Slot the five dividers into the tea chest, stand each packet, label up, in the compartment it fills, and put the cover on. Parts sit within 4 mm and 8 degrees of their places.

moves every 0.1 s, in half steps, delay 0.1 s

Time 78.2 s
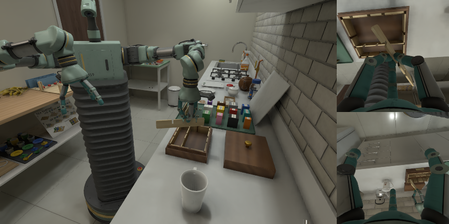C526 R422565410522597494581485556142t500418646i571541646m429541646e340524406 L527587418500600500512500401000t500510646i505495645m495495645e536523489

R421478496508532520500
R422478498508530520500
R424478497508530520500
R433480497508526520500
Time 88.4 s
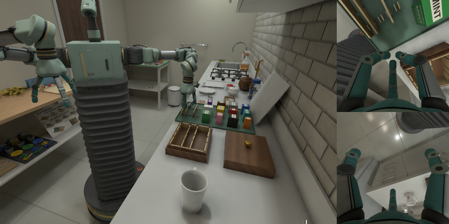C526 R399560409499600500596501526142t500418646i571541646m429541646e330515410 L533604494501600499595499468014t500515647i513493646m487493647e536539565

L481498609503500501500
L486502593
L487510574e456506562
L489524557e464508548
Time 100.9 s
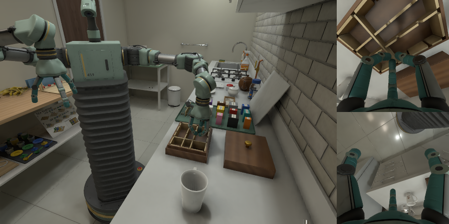C526 R399560408499600500596501527142t500418646i571541646m429541646e330514410 L542606427500600501547499588009t500514646i510493645m490493646e540538498

L488480619500552500500i503500501e528482605
L488490624500552500500
L487494626501552502500
L487496626501552502500
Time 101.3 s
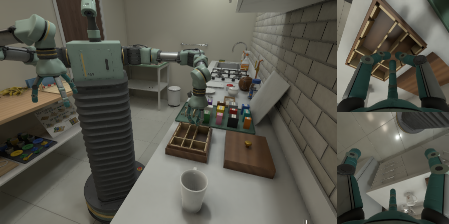C526 R399560409499600500596501527142t500418646i571541646m429541646e330514410 L541604443500600501567499574013t500515646i512493646m488492646e544536511

L488498628501552502500
L488498628500552500500
L488498628500550500500
L488498628500550500500
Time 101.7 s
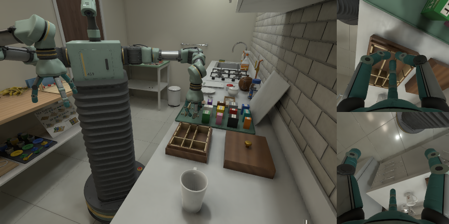C526 R399560409499600500596501527142t500418646i571541646m429541646e330514410 L539604463500600501585499553013t500515646i512493646m488492646e545536530

L488498628500550500500e477510620
L487498626500552500500e467512623
L488496624500552500500e462516621
L488496619500552500500
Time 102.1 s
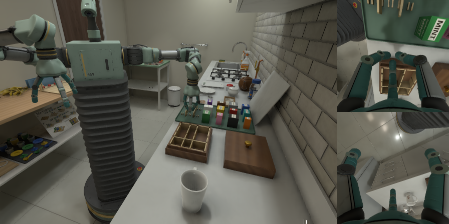C526 R399560409499600500596501526142t500418646i571541646m429541646e330515410 L538604485501600500597499525013t500515646i512493646m488492646e540538555

L489496612500552500500
L490498602500552500500
L491498591500552500500
L492500579498552501500
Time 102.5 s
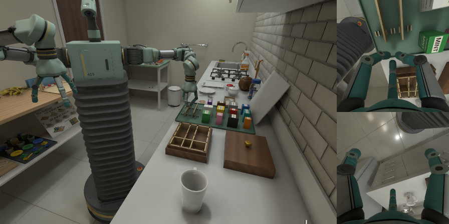C526 R399560409499600500596501526142t500418646i571541646m429541646e330514410 L537604501501600500600499497013t500515646i512493646m488492646e533538572

L492506567498550501500
L495520555500544500500
L495532543500534500500e477498530
L495534530500522500500e488504515
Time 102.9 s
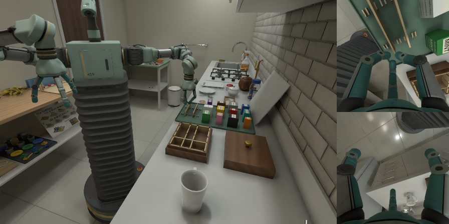C526 R399560409499600500596501526142t500418646i571541646m429541646e330514410 L536606511500600499596500472013t500515646i512493646m488492646e527537580

L496528518e494506505
L497518508e499510498
L497512504e503506496
L498506501
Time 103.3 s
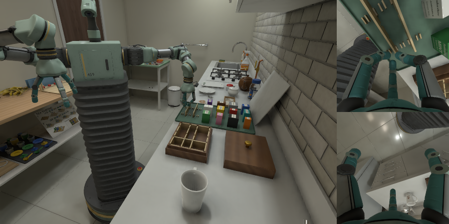C526 R399560409499600500596501527142t500418646i571541646m429541646e330515410 L536610513500600499595500468013t500515646i512493646m488492646e526537582

L498504501
hold
hold
hold
L499516503
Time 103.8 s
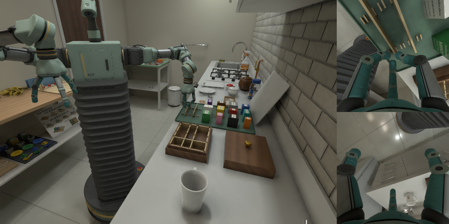C526 R399560409499600500596501526142t500418646i571541646m429541646e330515410 L536612513500600499595500468013t500515646i512493646m488492646e526538582

L499532503502500499500
L499544503
L496540502
L496528502
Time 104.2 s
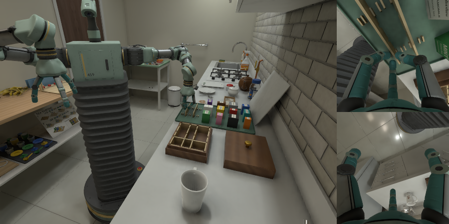C526 R399560409499600500596501526142t500418646i571541646m429541646e330515410 L536616513500600500595500468013t500515646i512493646m488492646e527538581

hold
hold
hold
hold
Lt500496500i497502500m504503500
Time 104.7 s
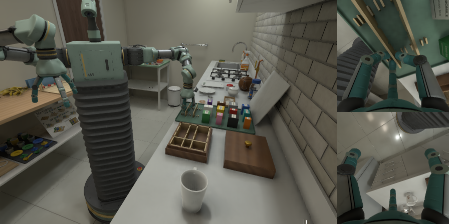C526 R399560409499600500596501527142t500418646i571541646m429541646e330515410 L536619513500600500595500468013t500515646i512493646m488492646e528539580

hold
Lt500496500i496502500m504503500
Lt500501500i498501500m500501500
Lt500490495i489507493m512507492
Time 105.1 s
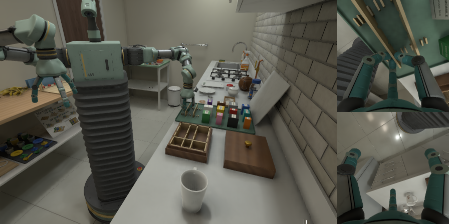C526 R399560408499600500596501526142t500418646i571541646m429541646e330515410 L536619513500600500595500468008t500512647i510494647m490494647e528539580

Lt500481489i479513484m523514483
Lt500473483i473517476m529518475
Lt500475483i474516477
hold
